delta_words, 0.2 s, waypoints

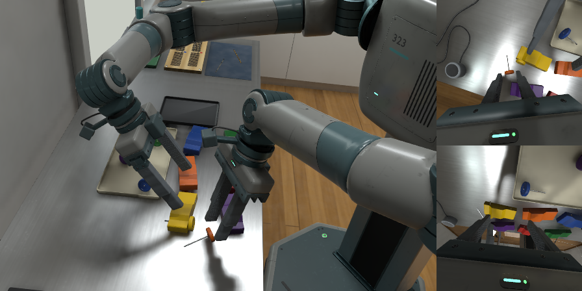R -28 612 636, 56 83 -7, 10 1 100, 106. L 50 629 545, -25 96 -11, -38 0 92, 39. Camera 1491, 5 62 78, 100 -8 0

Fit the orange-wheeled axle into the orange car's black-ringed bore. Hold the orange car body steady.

R right 1 down 2 away 59 ccw 8 tipleft 3 L away 1 tipaway 0
